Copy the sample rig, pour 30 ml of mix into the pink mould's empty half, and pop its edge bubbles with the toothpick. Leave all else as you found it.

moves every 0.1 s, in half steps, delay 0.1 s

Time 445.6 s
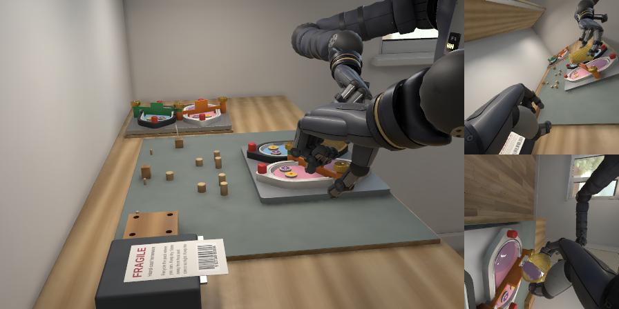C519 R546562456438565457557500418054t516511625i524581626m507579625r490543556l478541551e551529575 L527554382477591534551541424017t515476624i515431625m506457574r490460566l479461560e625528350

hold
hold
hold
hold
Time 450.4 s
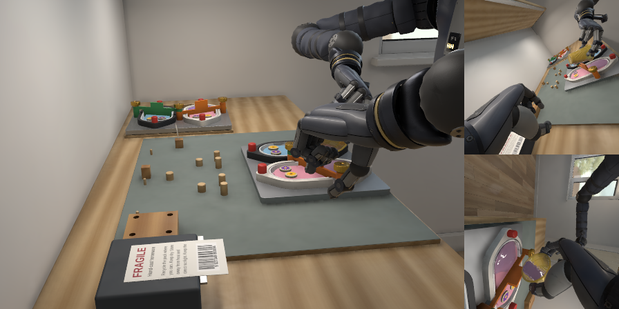C519 R546562456437565457557500418054t515511625i524581626m507580625r490543556l478541551e551529575 L527554382477591534551541424017t515476624i515431625m506457574r490460566l479461560e625528350

R503504503495500507500
hold
hold
hold
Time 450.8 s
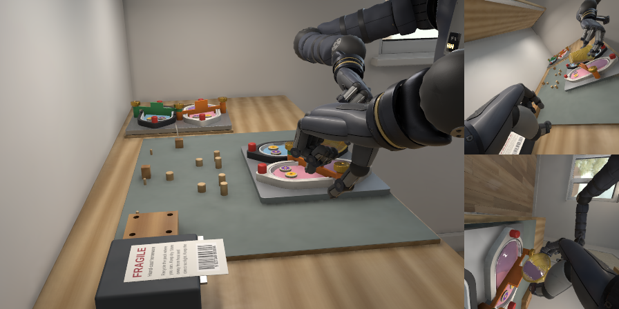C519 R546562457435561455557500418054t515511625i524581626m507580625r490543556l478541551e553532576 L527554382477591534551541424017t515476624i515431625m506457574r490460566l479461560e625528350

hold
Rt502511499i499495500
hold
hold
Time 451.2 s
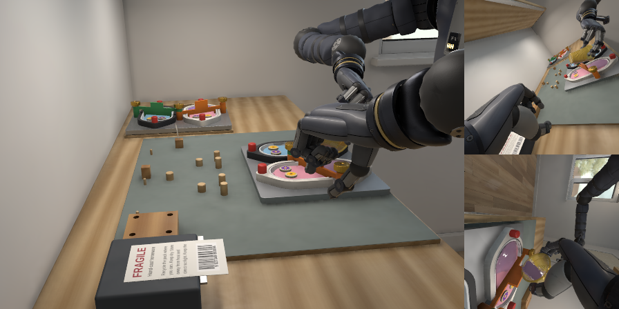C519 R546562457435561455557500418054t516511625i524581626m507580625r490543556l478541551e552532576 L527554382477591534551541424017t515476624i515431625m506457574r490460566l479461560e625528350

hold
hold
hold
hold
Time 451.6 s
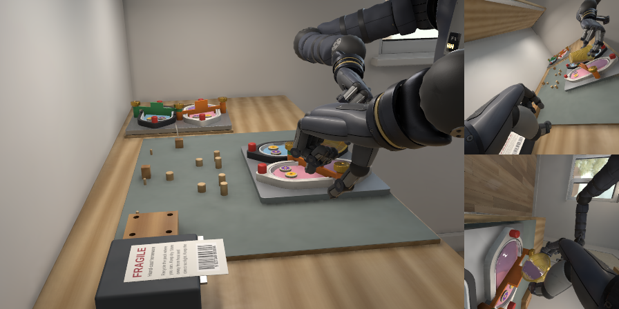C519 R546562457435561455557500418054t517512625i523581626m507580625r490543556l478541551e552532576 L527554382477591534551541424017t515476624i515431625m506457574r490460566l479461560e625528350

Rt499511499
hold
hold
hold
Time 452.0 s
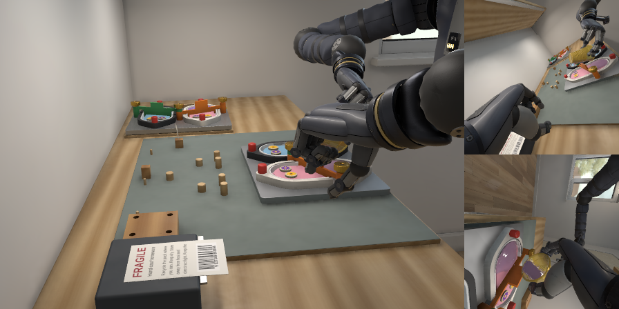C519 R546562457435561455557500418054t516512625i523581626m507580625r490543556l478541551e552532576 L527554382477591534551541424017t515476624i515431625m506457574r490460566l479461560e625528350

hold
hold
hold
hold
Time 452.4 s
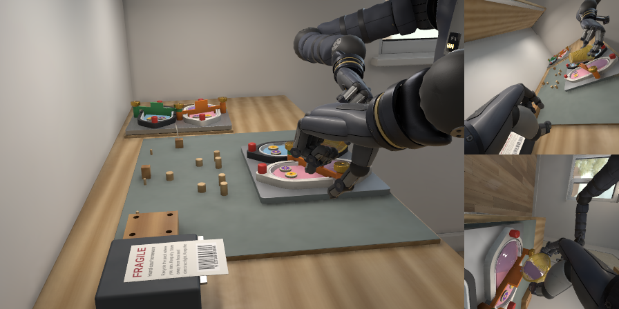C519 R546562457435561455557500418054t516512625i523581626m507580625r490543556l478541551e552532576 L527554382477591534551541424017t515476624i515431625m506457574r490460566l479461560e625528350

hold
hold
R495494497506500489500
R491486492514500480500
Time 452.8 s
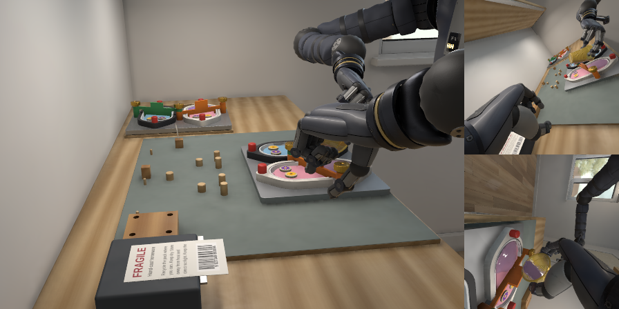C519 R546562457435561455557500418054t516512625i523581626m507580625r490543556l478541551e552532576 L527554382477591534551541424017t515476624i515431625m506457574r490460566l479461560e625528350

R487482491517500474500
R488484492519498473500
R488486492517500474500
R491488492517500474500
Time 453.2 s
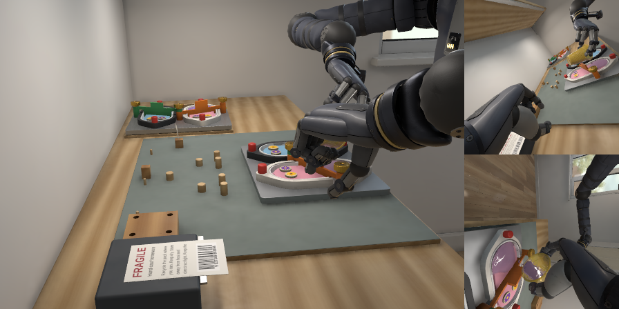C519 R544560455447576463557500418054t516512625i523581626m507580625r490543556l478541551e547520571 L527554382477591534551541424017t515476624i515431625m506457574r490460566l479461560e625528350

R489492494517500474500e486464472
R488490492517500474500
R488492492519500473500
R491492492517500474500
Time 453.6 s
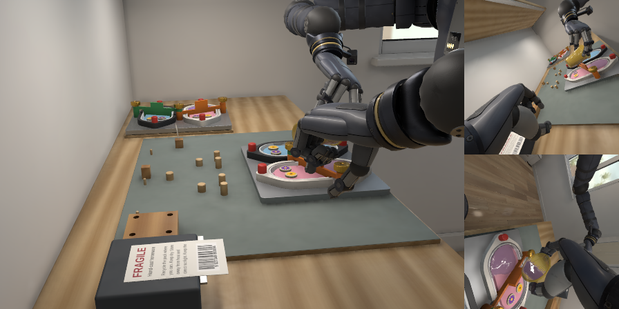C519 R542558454463589474557500418054t516512625i523581626m507580625r490543556l478541551e544512564 L527554382477591534551541424017t515476624i515431625m506457574r490460566l479461560e625528350

R491492492516500476500
R492494494514500480500
R495498497508500488500
hold
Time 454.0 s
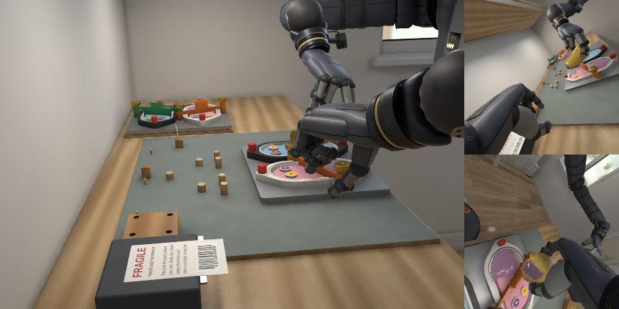C519 R541557453480597485557499418054t516512625i523581626m507580625r490543556l478541551e542511557 L527554382477591534551541424017t515476624i515431625m506457574r490460566l479461560e625528350

R501500502
hold
hold
hold
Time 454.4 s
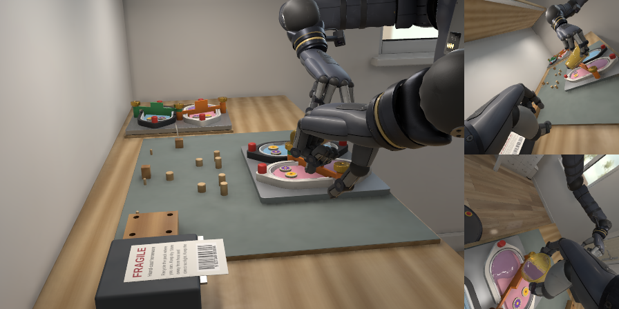C519 R541557453481597486557499418054t516512625i523581626m507580625r490543556l478541551e542512556 L527554382477591534551541424017t515476624i515431625m506457574r490460566l479461560e625528350

hold
hold
hold
hold
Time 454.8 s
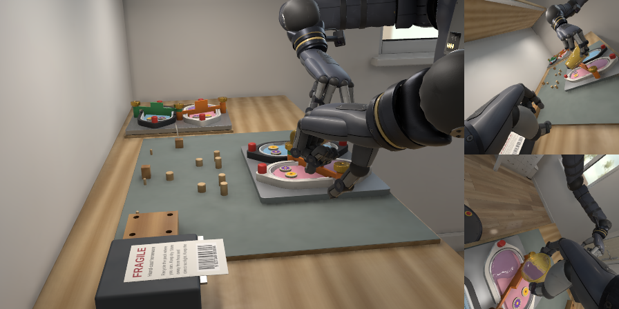C519 R541557453481597486557499418054t516512625i523581626m507580625r490543556l478541551e542512556 L527554382477591534551541424017t515476624i515431625m506457574r490460566l479461560e625528350

hold
R493498495511500485500
R488496492520500472500
R488494489522500468500t499511499
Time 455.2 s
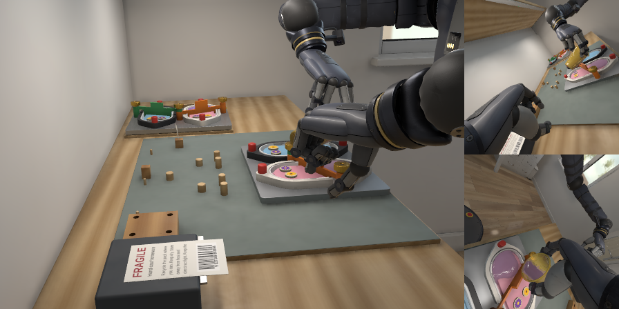C519 R541557453485598489557499418054t516512625i523581626m507580625r490543556l478541551e542512554 L527554382477591534551541424017t515476624i515431625m506457574r490460566l479461560e625528350

R489496491519500470500
R489494494519500473500
R492494497519500476500e499492453
R493494495517500477500
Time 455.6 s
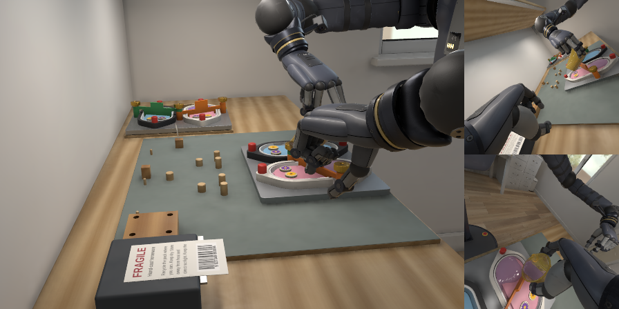C519 R539556452508600504557499418054t515512625i523581626m507580625r490543556l478541551e541512543 L527554382477591534551541424017t515476624i515431625m506457574r490460566l479461560e625528350

R493494495516500476500
R493494495516500476500
R493494495517500477500
R493494495519500476500
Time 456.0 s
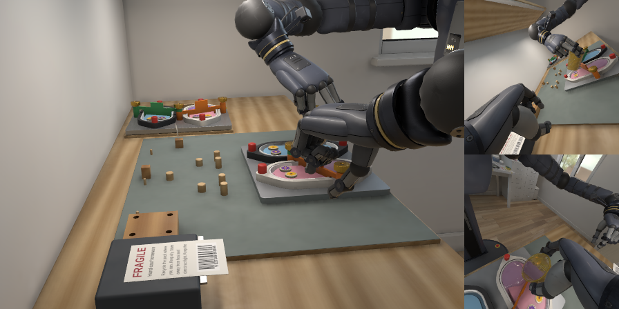C519 R538554451528594518557499418054t515512625i523581626m507580625r490543556l478541551e542512530 L527554382477591534551541424017t515476624i515431625m506457574r490460566l479461560e625528350

R493494495519500473500
R490494498522500470500
R487494500522500468500
R478494514518512472500
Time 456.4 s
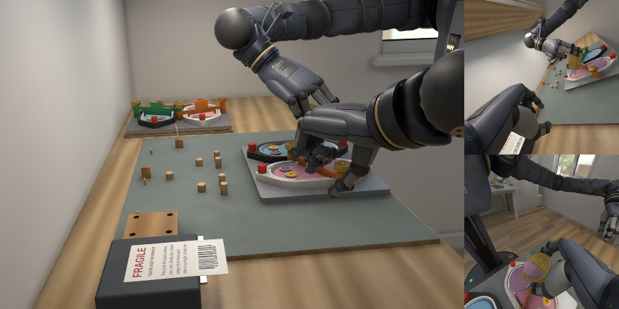C519 R537553451544585529557499418054t515512625i523581626m507580625r490543556l478541551e544513519 L527554382477591534551541424017t515476624i515431625m506457574r490460566l479461560e625528350

R462494530509528479500
R442494553503542485500t501511499m499494499e479508561
R430496569501550486500e476506592
R425496573500554487500
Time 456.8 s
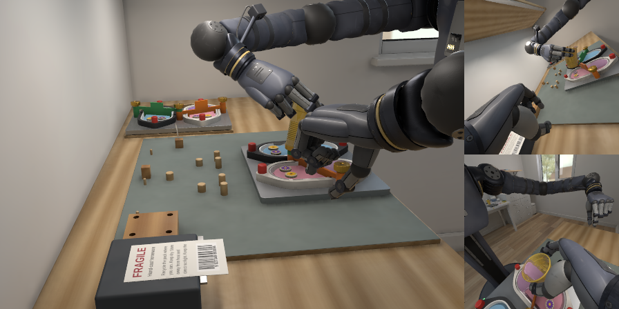C519 R530551456564573525540496409054t515512625i523581626m506580625r490543556l478541551e544515518 L527554381477591534551541424017t515476624i515431625m506457574r490460566l479461560e625528350

R427498571500554487500
R427496571498554489500
R427498571497554487500
R428498573498554486500
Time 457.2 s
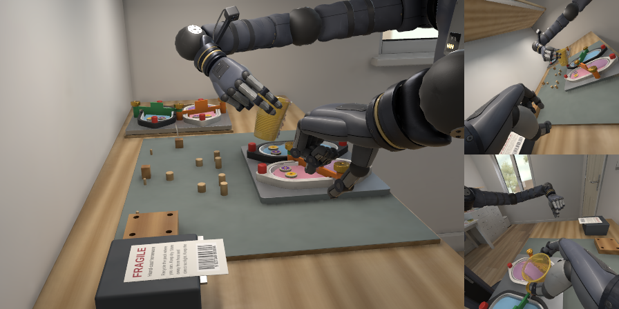C519 R514550471575566496501494400054t515512625i523581626m506580625r490543556l478541551e541518539 L527554382477591534551541424017t515476624i515431625m506457574r490460566l479461560e625528350

R430498571500554487500
R430496571500554487500
R432498572500554487500
R434502570498554489500
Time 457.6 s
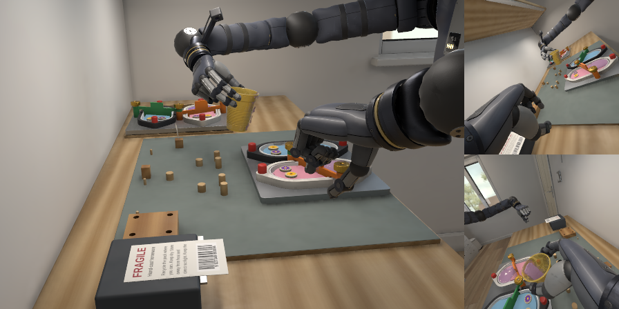C519 R499549485573558465461495408054t515512625i523581626m506580625r490543556l478541551e543521556 L527554382477591534551541424017t515476624i515431625m506457574r490460566l479461560e625528350

R434502568498554489500e525520566
R439504564499554493500
R446504560497554497500
R449506557497556500500
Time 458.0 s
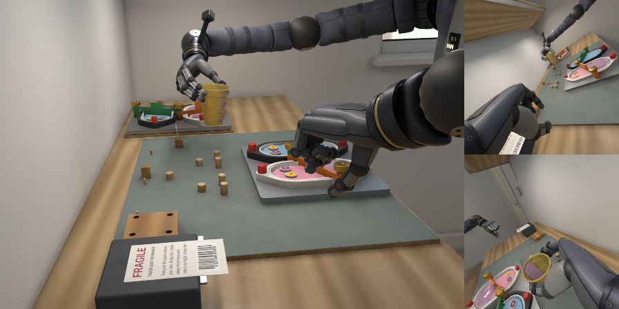C519 R484550499558553437427498432054t515512625i523581626m506580625r490543556l478541551e548524571 L527554382477591534551541424017t515476624i515431625m506457574r490460566l479461560e625528350

R451508556497556500500
R451510553497556500500
R451512553497556500500
R449510552497556500500e527488543
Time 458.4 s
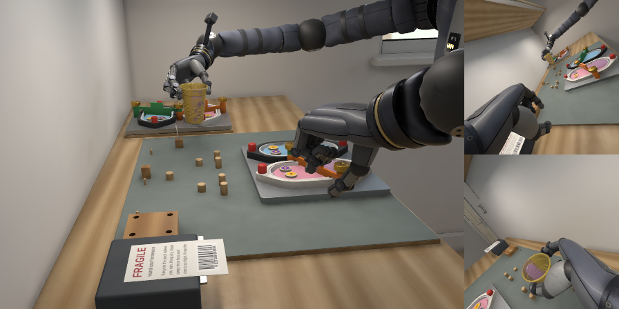C519 R472551510527551418406498467054t515512625i523581626m506580625r490543556l478541551e556527585 L527554382477591534551541424017t515476624i515431625m506457574r490460566l479461560e625528350

R449510552497556500500
R452508549498552501500
R457510542500548500500e500452516
R462508536499544498500e492430507
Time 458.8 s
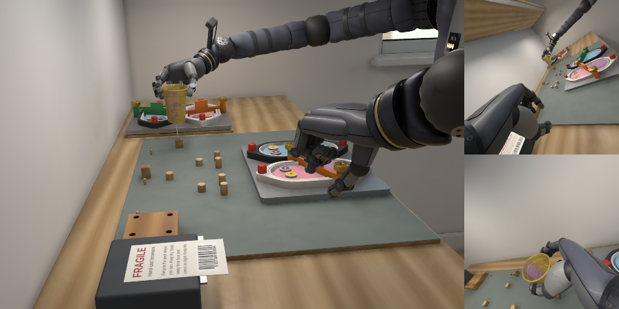C519 R460553521493549413400498507054t515512625i523581626m506580625r490543556l478541551e561523593 L527554382477591534551541424017t515476624i515431625m506457574r490460566l479461560e625528350

R470506526497534500500e482422492
R481508514497526500500e477420480
R483508517500524500500e476412466 Le500498500
R483508520500522500500
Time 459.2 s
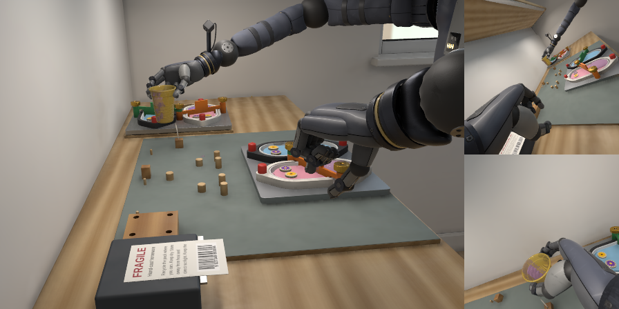C519 R453555527471548417405498532054t515512625i523581626m506580625r490543556l478541551e558508592 L527554382477591534551541424017t515476624i515431625m506457574r490460566l479461560e625528350

R483512523500522500500
R483532523502518499500
R484544519502512499500
R491552511
